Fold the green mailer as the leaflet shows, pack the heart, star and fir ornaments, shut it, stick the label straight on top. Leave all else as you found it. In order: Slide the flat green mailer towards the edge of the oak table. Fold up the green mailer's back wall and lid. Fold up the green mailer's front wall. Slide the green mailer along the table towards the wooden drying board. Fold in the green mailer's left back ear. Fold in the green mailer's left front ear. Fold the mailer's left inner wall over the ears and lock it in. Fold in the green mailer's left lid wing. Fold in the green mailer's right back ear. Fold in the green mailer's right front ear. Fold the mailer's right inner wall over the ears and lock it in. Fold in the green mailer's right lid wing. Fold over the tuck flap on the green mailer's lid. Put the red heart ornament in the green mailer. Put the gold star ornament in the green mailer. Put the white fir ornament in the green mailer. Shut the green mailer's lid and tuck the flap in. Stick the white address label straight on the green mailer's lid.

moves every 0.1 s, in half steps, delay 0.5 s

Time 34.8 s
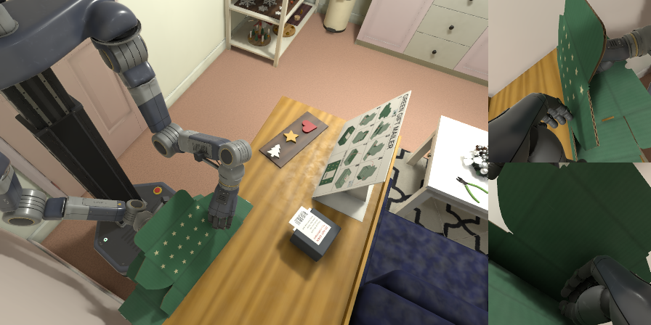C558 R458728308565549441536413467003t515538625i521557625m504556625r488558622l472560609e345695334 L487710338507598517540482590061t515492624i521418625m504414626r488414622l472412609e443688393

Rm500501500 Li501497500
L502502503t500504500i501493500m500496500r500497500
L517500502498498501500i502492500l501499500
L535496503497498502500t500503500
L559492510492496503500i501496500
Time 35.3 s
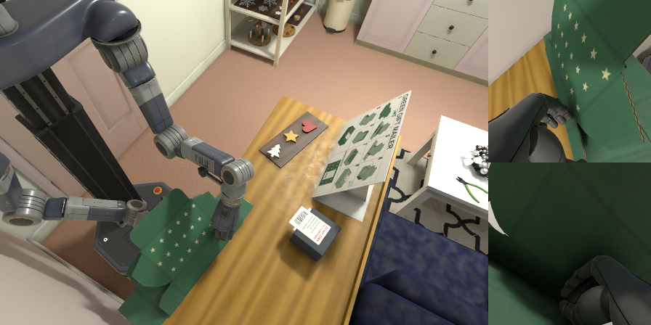C558 R458728308565549441536413467004t515538624i521557625m504556625r488558622l472560609e345695335 L489717334512597523544474586062t515492624i520416625m504414626r488414622l472412609e446686390

L578490523488494504500l500499500
L588480535488494504500i500501500
L586470545492494503500i500503500l499498500
L569464556492496503500i499504500e541476501
L541460562491498502500
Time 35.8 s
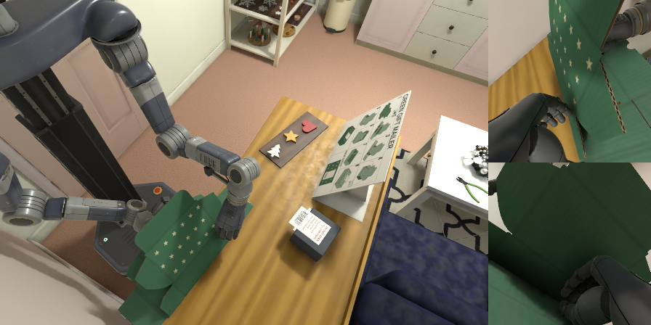C558 R458728308565549441536413467004t515538624i521557625m504557625r488558622l472560609e345695334 L495716334510597521544477587071t515495624i522407625m504411626r488411622l473411609e448685389

L490464561490502503500i499502500
L439472552489506506500i500501500
L410486522491510505500
L402498485494514505500
L406508457496514505500
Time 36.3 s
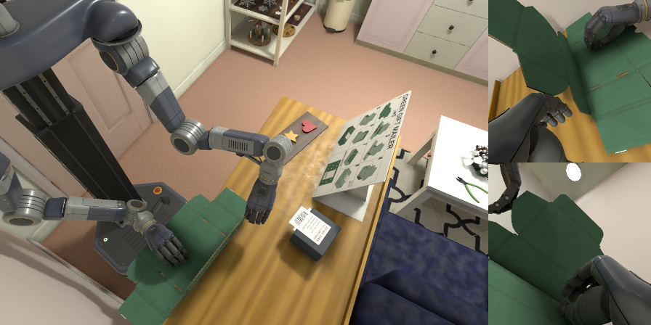C558 R458728308565549441536413467004t515538624i521557625m504557625r488558622l472560609e345695335 L516710346505599512540487591071t515496624i521409625m504411626r488411622l473410609e460678389

Rt503469502 L416516438495510504500
L429524426497508502500
L440528417498508501500
L444530412498506501500
Rt504471503 L448534417498504501500
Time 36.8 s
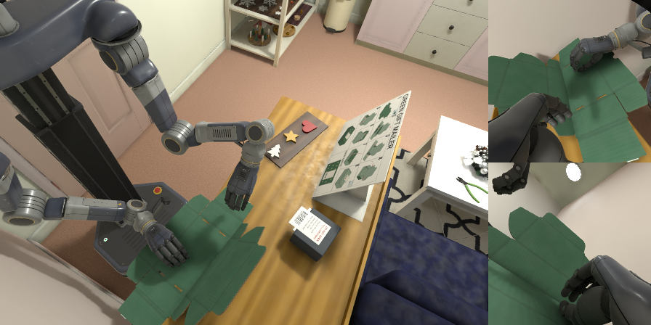C558 R458728308565549441536413467004t515538624i521557625m504557625r488558622l472560609e345695335 L497705351502600503548496588070t515496624i521410625m504411626r488411622l473410609e451686394

L461552437498504501500
R496520505 L475570461
R498510504t503472503 L489572483
R500498503 L498562497
R500486503t503474503 L501548502
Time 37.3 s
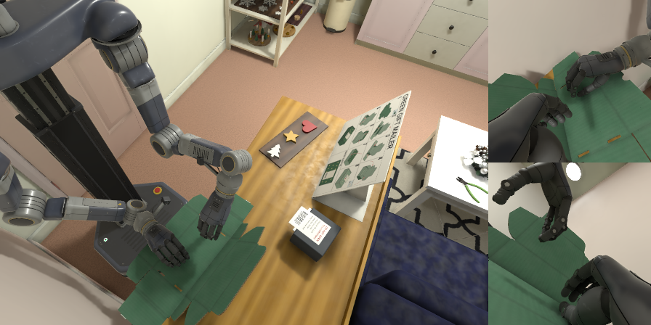C558 R458728308565549441536413467006t515536623i521557625m504557625r488558622l472560609e345695335 L479712329501600501554499584070t515496624i521410625m504411626r488411622l473410609e442689392

R500480503t503479502 L500536503
R501476502t502486502 L499526506
R503476498t500494501
R502486496t499507500 L501526504504500499500
Rt497520498
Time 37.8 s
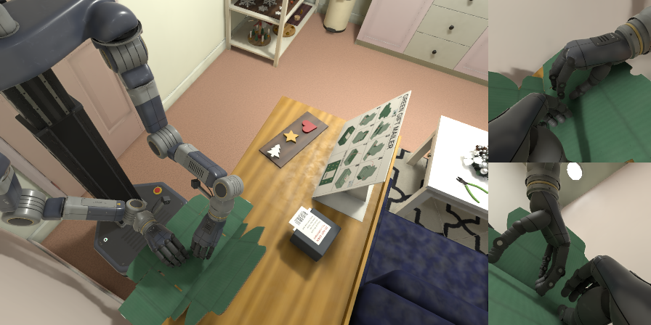C558 R458726307564550442536413466013t516529625i521557625m504557625r488558622l472560609e344695335 L474729321500600501555499583070t515496624i521410625m504411625r488411622l473410609e439690393

Rt497521497 Lm499498501
Lt500499501
Lm498497501
Rt500503499 Li499499500
R503500498 L501526507
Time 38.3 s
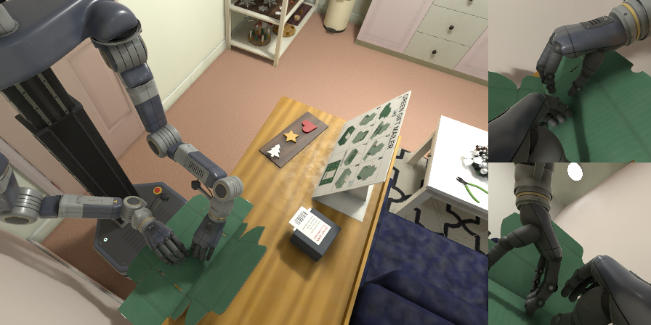C558 R458721307564550442537414466024t517518627i521557625m504557625r488558622l472560609e342694335 L474730321500600499556501583069t515496624i521411625m505412625r488411622l473410609e438690393

R506502498t500501500 Lm499497501
Lt499498500
L501526507503500500500
Lm500498502
hold
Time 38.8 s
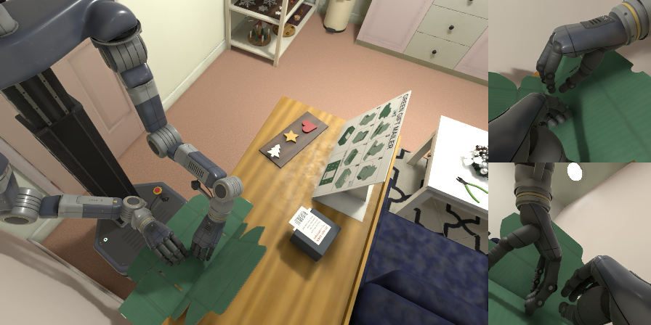C558 R458721307564550442537413467006t515536624i521557625m504557625r488558622l472560609e342694335 L474730320501600499556500583070t515496625i521411625m504412625r488411622l472410609e439690393

R492498503501500502500t500492500i500508500m500507500r500507500l500507500
R475494514504500505500t500487500i500513500m500513500r500513500l499512500
R455490527508500507500m500511500r500510500l500511500
R434488539510500510500r500506500l501506500e431480516 Li499500501
R422490546509500511500e422472517 Lt498498500m500499502
R417496550507500509500
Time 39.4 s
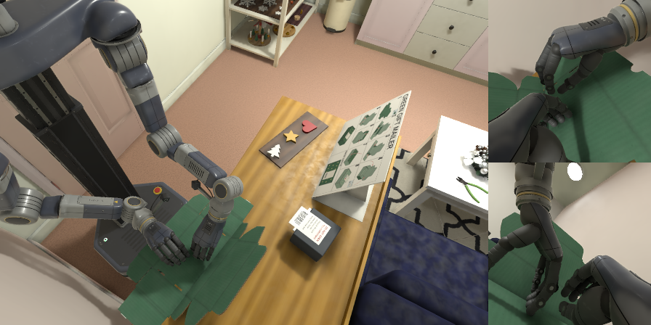C558 R459721307564550442537413466006t515537624i521557625m504558625r488558622l472560609e343695335 L474730321501600499556500583070t516496625i521411625m504410625r488411622l472410609e439690393

R418506551506500508500 Li500498500m500499501
R423514547508500507500 Lt499494500i500501500m500501500
R439530535508500507500 Lt500489500i500503500m500503500
R469552516505500506500 Lt500486500i500505500m500504500
R502562496 Lt500487500
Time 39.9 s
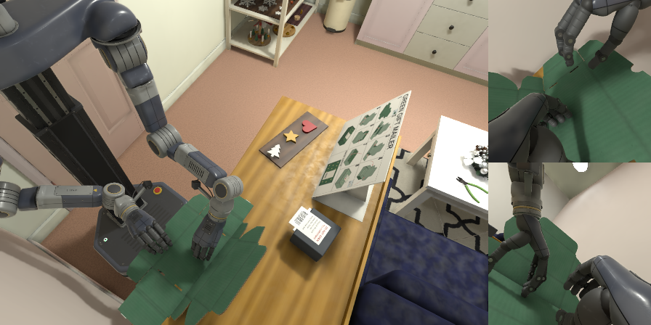C558 R442719317560559446544419460030t515524624i521570625m504570625r488570622l473572610e328690338 L474730321501600499556501583070t516496624i520411626m504410625r488411622l472410609e438690393

R526548478502500503500 Lt500489500
R536524472 Lt500493500i500504500m500503500
R536496472 Lt500497500i500503500m500502500
R528472478502500503500 Lt500498500
R519452485504500505500e489494516 Lt500499500i500502500m500501500
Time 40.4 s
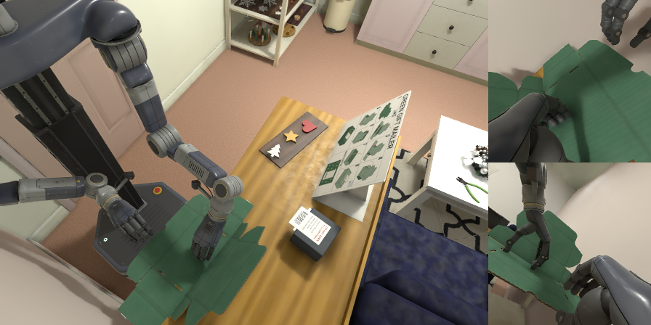C558 R426727327556566450549425456031t515524624i521570625m504570625r488570622l473572610e316684338 L474730321501600499555501583069t515494624i520410626m504410625r488411622l472410609e439690393

R517442489502500503500e489492519 Lt500500501
R525440483502500503500
R536446475504500505500t501507499 Lt500501500i501501500
R545458467504500505500t501510499
R552474462505500504500t502513499
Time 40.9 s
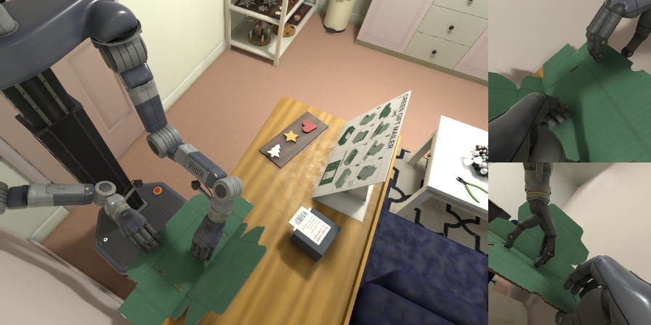C558 R434728320555568451551427455034t515521625i521570625m504570625r488570622l473572610e321687338 L474730320501600499556500583066t515493624i520411625m504411625r488411622l472410609e439690393

R555490460505500504500t502514498 Lt499501500
R553504461504500505500t503513498
R547514466502500503500t503513498 Lm500500501
R534516476501500502500
R517512486t502509498
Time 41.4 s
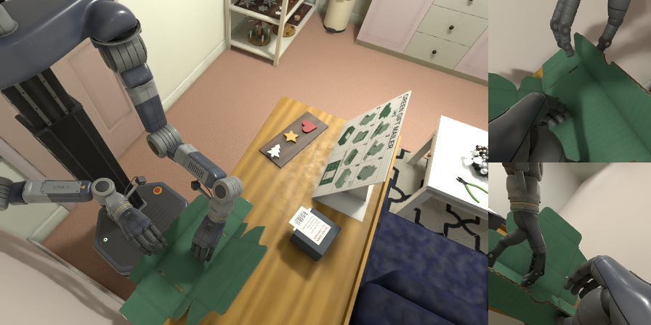C558 R442715314552572454554431452038t514517625i521570625m504570625r488570622l473572610e323687342 L474730320501600499555500583067t516493624i520411625m504411625r488411622l472410609e439690393

Lt499502500
Rt501504499
Rt501504500
R495500504t500501500i500499500m500499500r500499500l500499500
R481490515499500498500t500500501
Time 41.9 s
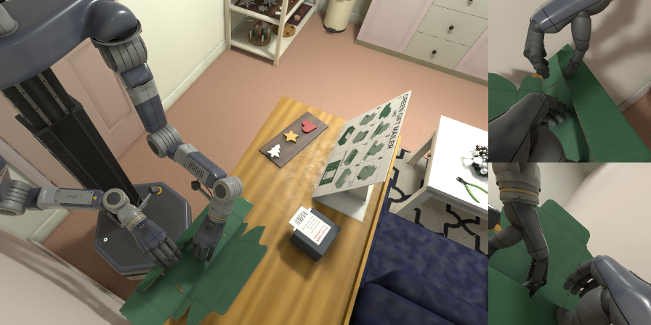C558 R453717306549575456556434450027t515528624i521570625m504570625r488570622l473572610e334692341 L474730320501600499555500583067t516493624i520411625m504411625r488411622l472410609e439690393

R469490522500496500500
R464498523503492508500t500498501
R468508517509490515500t500497500
R479516506514488522500t500497500
R489518499517488528500t499497500
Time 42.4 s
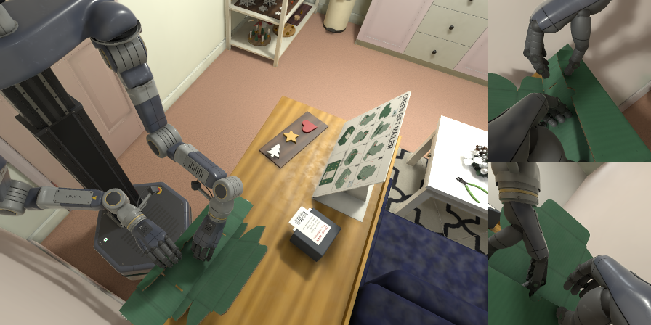C558 R452716307550575456556434450026t516528624i521569625m504569625r488570622l473572610e334692341 L474730320501600499555500583067t516493624i520411625m504411625r488411622l472410609e439690393

R493518498518486529500
R493518498519484528500 L499520508
R492520499519484528500 L499508508
R493518501518486526500 L497496510
R493518501517486525500 L499484508
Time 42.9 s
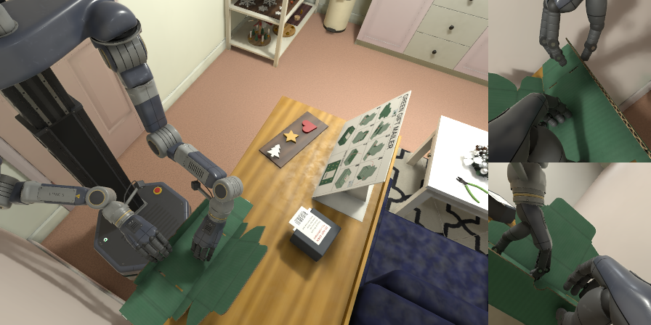C558 R443717311543584467568446450028t516525624i521569625m504569625r488569622l473572610e325688344 L474730320501600499555500583067t516493624i521411625m504411625r488411622l472410609e439690393

R493512501513488520500t500501500 L498478504t500501500i500499500
L498484501
L498494501
R498500504500500500500
hold
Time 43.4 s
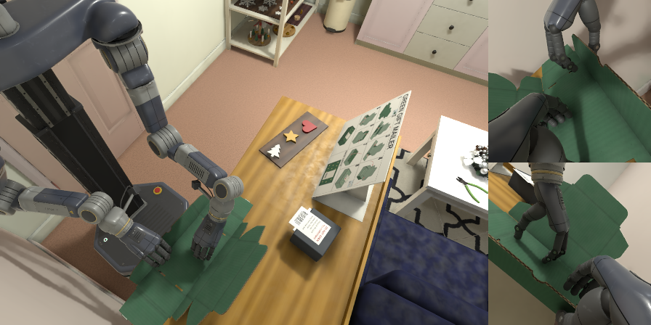C558 R441723311522597487585475454030t515524624i521569625m504569625r488569622l473571610e329690341 L474729321500600500555500583068t515494624i521412625m504411625r488411622l472410609e438690393

Rt500505500i500495500m500495500r500494500l500495500 L500490503t500491500i500508500m500508500r500507500l500507500
L500470503t500487500i500513500m500512500r500512500l500511500
R500500500t500505500i500495500m500495500r500494500l500495500 L498448504500496500500t500487500i500512500m500512500r500512500l500511500
Rt500504500i500495500m500495500r500494500l500494500 L496430505498492501500t500489500i500512500m500513500r500512500l500511500
Rt500504500i500495500m500495500r500494500l500494500 L493434511495484504500t500501500i500501500m500501500r500506500l500505500e492500493
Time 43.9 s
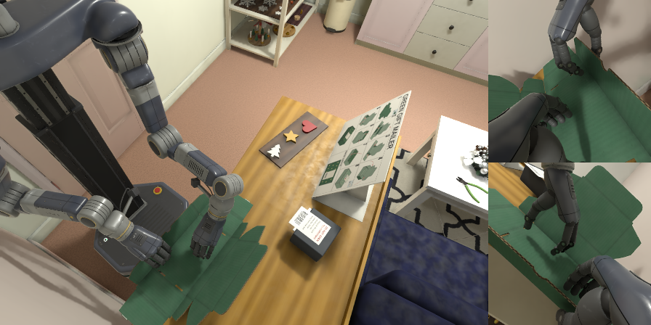C558 R440724311516598492588482456029t515525624i521569625m504569625r488569622l473571610e332692340 L474726321501600501556499583069t515495624i521411625m504411626r488411622l472410609e439690393

R498500501t500505500i500495500m500495500r500494500l500494500 L491456517495474506500t500495499i500504499m500502499r500506500l500505500
Rt500505500i500495500m500495500r500494500l500494500 L486478521495468509500t500498500i500504500m500504499
Rt500505500i500495500m500495500r500494500l500494500 L484490522493466508500i500504500m500505500l500502500
Rt500505500i500495500m500495500r500495499l500494500 L484496522493466508500t500497500i500503500m500504500
Rt500505500i500494500m500495500 L487498523492466509500t500497500m501500500
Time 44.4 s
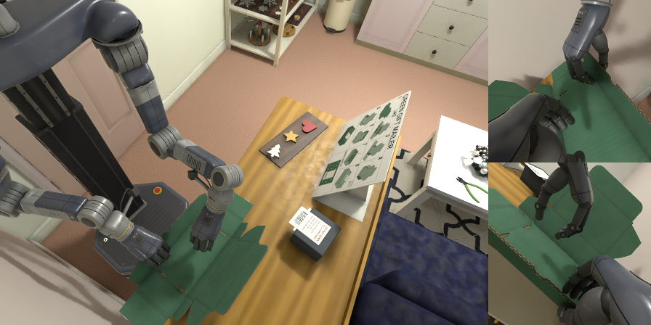C558 R440724311516598492588482456016t515531625i521562625m504562625r488561622l472564610e333692340 L474714322500600499552500586038t515480624i521427625m504427626r488426622l472425609e439689392

Rt500502500i500497500m500499500r500497500l500496499 L486498521492466509500t501489498i499505499m500502499
Rt501508497i500496498m500499499 L486498521493466508500t500499500i499500500m500501500
Rt502516494i499492496m500498498 L486498521493466508500t500494499i500503500m500503500
Rt502521491i499490495m500496498 L484498522492464509500t499504501i500498501m500500501
Rt502519492i499489495 L484498522492464509500
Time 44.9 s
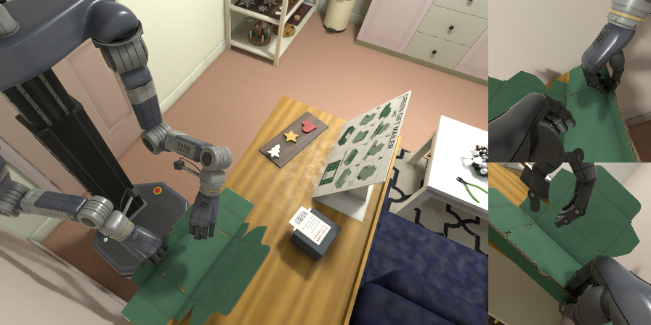C558 R440724311516598492588482456002t515537625i521555626m504554625r487552622l472554610e332692340 L470709327493599492523509597031t515477624i521431625m504431625r488430622l472428609e431693399

Ri499487495m500495498r501496498l501498500 L484498522493466508500
L484498522493468508500m500499500
Rt501518493 L484498522493466508500
Ri500488495r500498499 L484498522492466506500
L484498522491466507500
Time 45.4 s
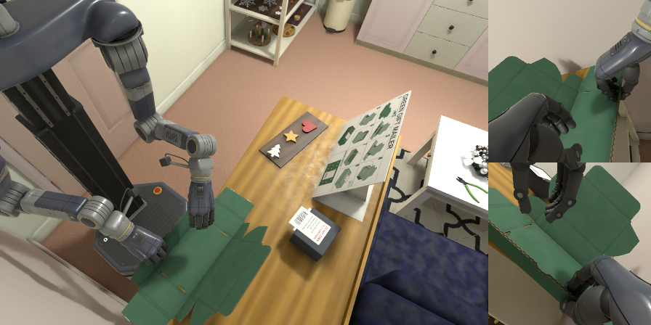C558 R440724311516598492588482456000t515540624i521554626m504552625r487550622l472551609e332692340 L466709333490598482488517598025t515472624i521433625m504432625r488430622l472428609e422696413

L483498521492466509500
L485500519493466508500
L489508519493468508500
L491524515493472508500
L495538506496482505500
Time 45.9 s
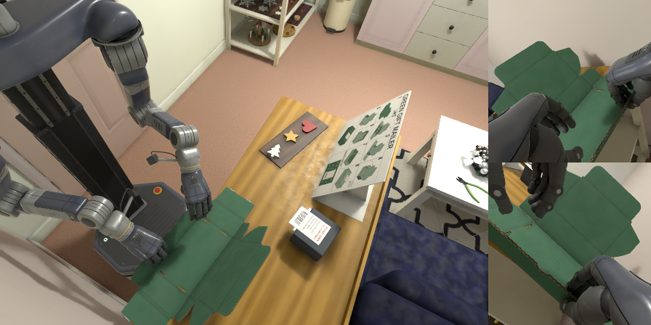C558 R440724311516598492588482456000t515539624i520553626m504552625r488549622l473549609e333692340 L463708338490595472456521587028t515475624i521431625m504431625r488430622l472428609e413694430

L499548498498492501500
L502552493
L504548492
L504534495
L502516499
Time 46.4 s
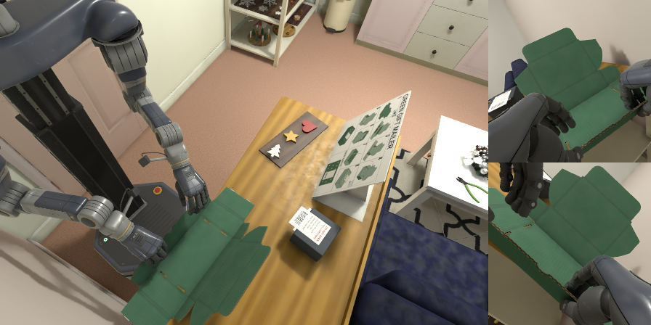C558 R440724311516598492588482456000t515539624i520553625m504552625r487549622l473549609e333692340 L460711342493593463431522569029t515475624i521431625m504431625r488430622l472428609e406690443

hold
hold
hold
hold
hold
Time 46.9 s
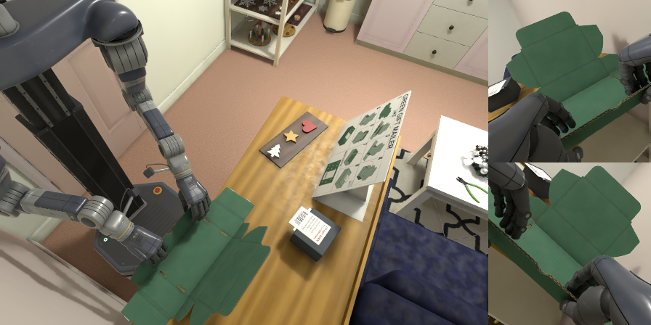C558 R440724311516598492588482456000t515539624i520553625m504552625r487549622l473549609e333692340 L461723341493593463430522568029t515475624i521431625m504431625r488430622l472428609e406689444

R497498502
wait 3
Lt500496500i500505500m500505500r500505500l500505500
L500500500
L502500499t500496500i500506500m500505500r500505500l500505500
Lt500496500i500506500m500506500r500505500l500505500
L500498500i500506500m500505500r500505500l500505500
L502498499t500497500i500506500m500506500r500505500l500505500
Lt500496501i500506500m500506500r500505500l500505500
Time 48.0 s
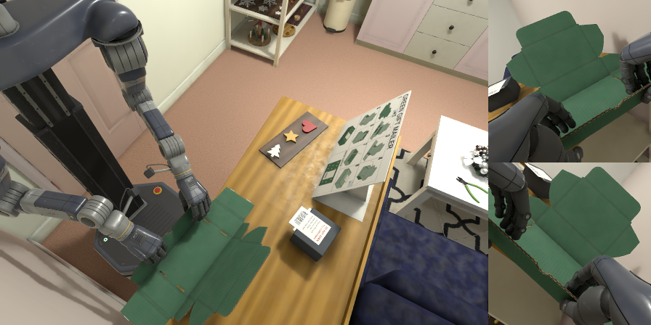C558 R440724311516598492588482456000t515539624i520554625m504552625r487549622l473549609e332692340 L461723341493593463430522568027t515474624i521432626m504432625r488431622l472429609e406689444

L500500500t500496500i500506500m500506500r500505500l500505500
L500500500t500495500i500506500m500506500r500505500l500506500
Lt500497499i500503499m500502499r500506500l500506500
Rt500519493 Lt501494498i500503498r500507500l501507500
Lt501487495i500506496m500501498
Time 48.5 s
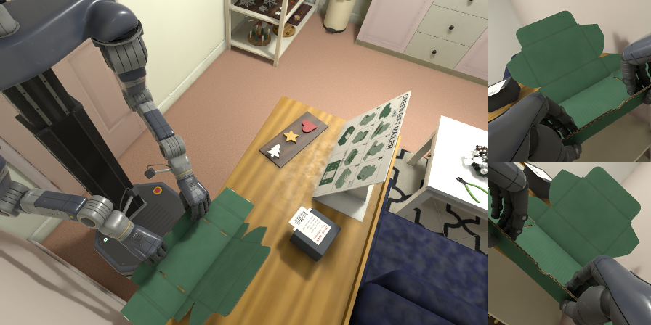C558 R440724311516598492588482456000t515539624i520554625m504552625r487549622l473549609e332692340 L461723340493593463430522568012t515468624i521442626m504441626r488440622l472438609e406689444

Lt502480492i500508496m500504498 B500501501
Li499509495 B497509508
Lt502482494i499511496r501504498l500501500 B493523520
Li499511495 B489537531
B486546538
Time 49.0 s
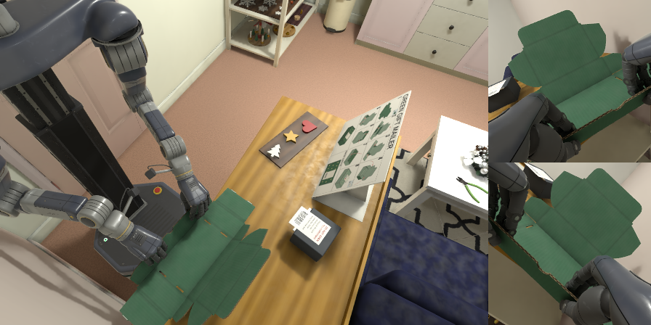C558 R440724311516598492588482456000t515540624i520554626m504552625r487549621l473549609e332692340 L462723340493593463430522568001t515465624i521449626m504447625r488448622l472447610e406690443

B486546538
B488538532
B492523520
hold
R493502488
